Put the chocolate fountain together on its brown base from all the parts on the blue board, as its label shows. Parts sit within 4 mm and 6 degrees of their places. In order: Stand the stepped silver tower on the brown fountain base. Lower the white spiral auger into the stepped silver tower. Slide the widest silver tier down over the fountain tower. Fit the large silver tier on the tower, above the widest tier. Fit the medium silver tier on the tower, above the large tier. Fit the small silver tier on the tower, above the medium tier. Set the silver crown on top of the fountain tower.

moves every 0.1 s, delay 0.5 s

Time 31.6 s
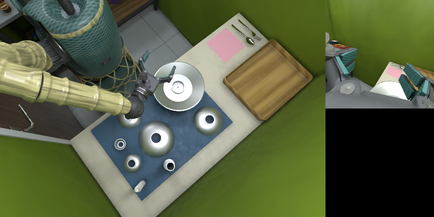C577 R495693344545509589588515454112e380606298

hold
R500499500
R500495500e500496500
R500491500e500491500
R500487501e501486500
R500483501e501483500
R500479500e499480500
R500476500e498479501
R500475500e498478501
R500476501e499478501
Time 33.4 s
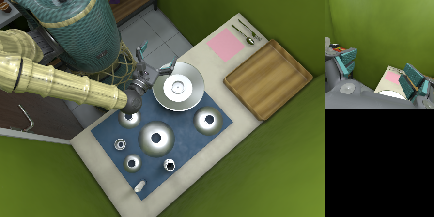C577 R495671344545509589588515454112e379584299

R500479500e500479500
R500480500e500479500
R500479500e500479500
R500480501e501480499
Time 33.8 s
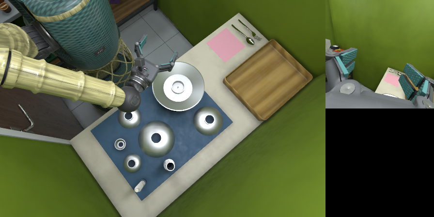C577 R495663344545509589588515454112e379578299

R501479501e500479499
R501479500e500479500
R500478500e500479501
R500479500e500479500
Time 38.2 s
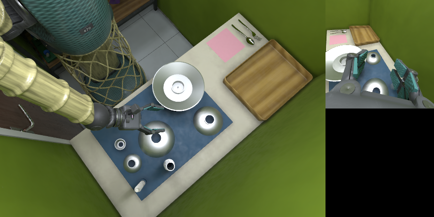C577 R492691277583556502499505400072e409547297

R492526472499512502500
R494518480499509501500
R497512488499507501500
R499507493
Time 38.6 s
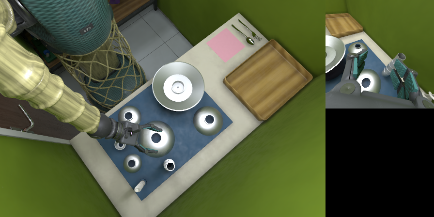C577 R489705261578560483477502403072e420555296

R500503496500502500500
hold
hold
hold
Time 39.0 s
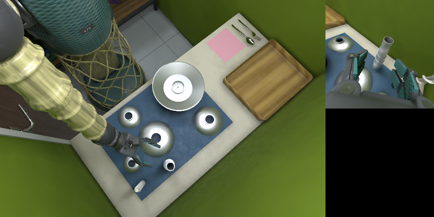C577 R486717249572562469461500408072e430564293

hold
hold
R505501498
R512503496499499501500
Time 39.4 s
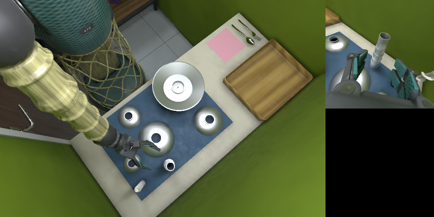C577 R485719247571562466457500410072e432566293

R520506494
R527508491
R530510488
R530511487500500500483
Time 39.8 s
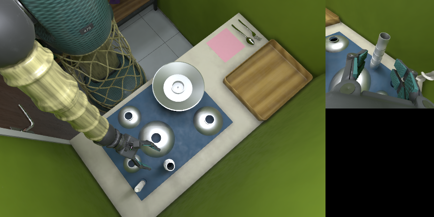C577 R485719247571562466457500410072e432566293

R525509489
R520507491
R515505493
R511504495
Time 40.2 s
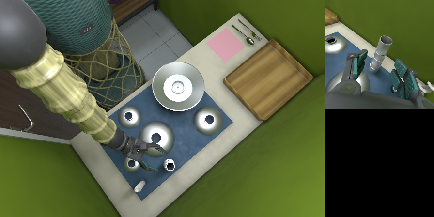C577 R494721244571562466458499409072e436570293

R507503497
R503501498
R501500499
hold
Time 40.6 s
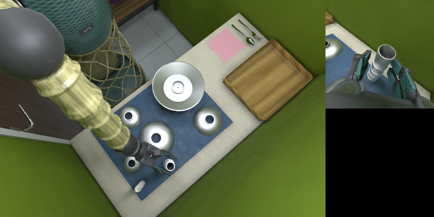C577 R505726239571562466458499409055e441576292

R500499500500500500465
hold
hold
R500500501
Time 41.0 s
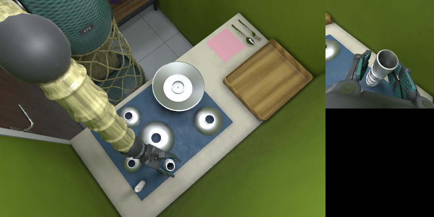C577 R508727238571562466458499409055e442578291

hold
R500496501
R500492500
R500486500
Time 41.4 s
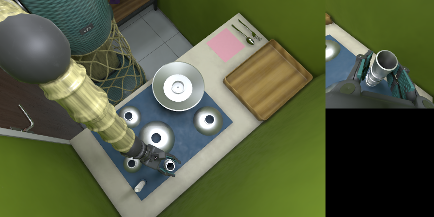C577 R508727237571562466458499409039e442578291

R500484501
R500485501
R500488501
hold
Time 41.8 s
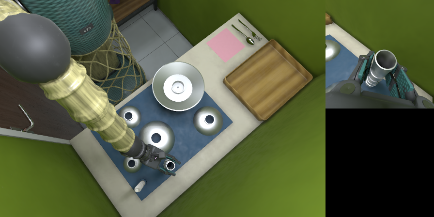C577 R508727238571562466458499409040e442578291

hold
R500499500
hold
hold
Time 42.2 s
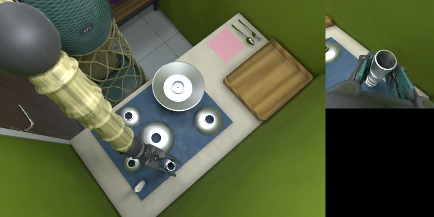C577 R508720238570562466458499409040e439572293

Re493499493
Re487499487
Re485499484
Re485499485
R501495505500499500500e493497497
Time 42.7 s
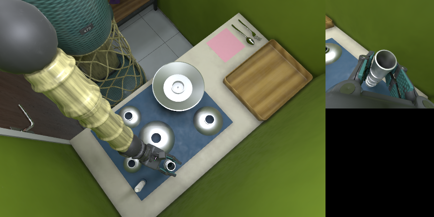C577 R509720238571562466458499409040e439572293

R501491510500498500500e500493508
R503484518500497500500e498487513
R504479526500496500500
R504474534500494500500
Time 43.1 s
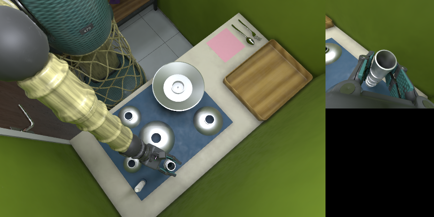C577 R508719237570562466458499409040e433572287

R506468539500493500500
R506466543500493500500
R507466545500492499500
R507468546500492499500
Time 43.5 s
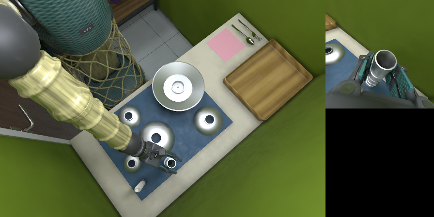C577 R509715243572562469461499408040e432566292

R506470545500492500500
R507472547500491500500
R507474549500491500500e483481517
R507478551500491499500e486483517
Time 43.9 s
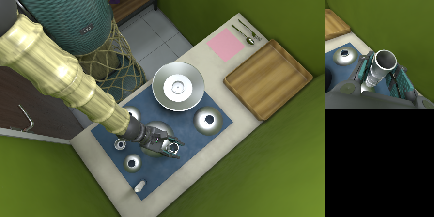C577 R511704258574563475468499405040e428557301

R507481552501491499500e490486519
R507486553501490500500e494489521
R507490555500490500500e498492521
R507494556500491499500e503495520
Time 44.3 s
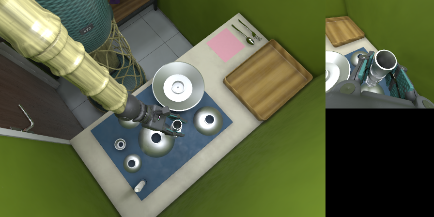C577 R513691278576563484480499402040e422546312

R507497555500491500500e506497521
R506501551500491500500e508499518
R505504547500491500500e507502509
R504508536501493500500e510505505
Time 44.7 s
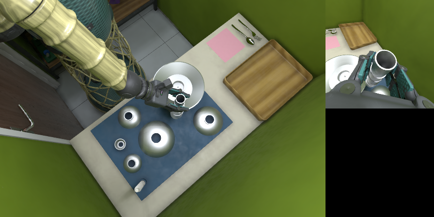C577 R516683300578563494493499400040e418540321

R503512523501496500500e513508504
R502514512e513510494
R501514505500499500500e509511484
R500510501e506508485
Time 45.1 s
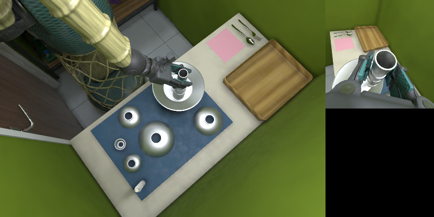C577 R518682323578562504506499400040e420538331

R499506499e503505492
Re501502498
hold
hold
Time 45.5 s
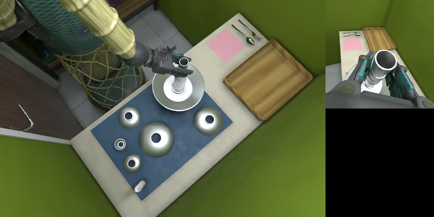C577 R519687335578562509512500401040e425541333

hold
hold
R498499500
R497499500499500500500
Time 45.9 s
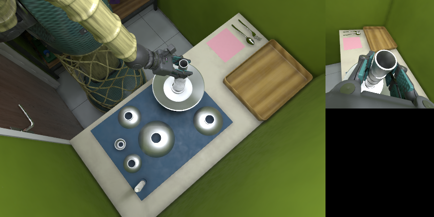C577 R519690335578562510513500401040e427543329

R498501499
R499503500
R500505500
R500504500
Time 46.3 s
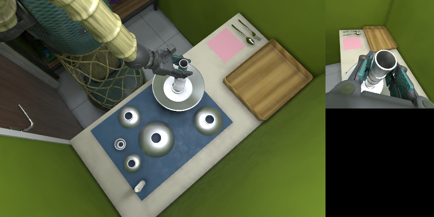C577 R519690335578562510513500401040e427543329

R500503500e502503496
R499503501e500503492
R499503500e500503490
R499503500e501503493
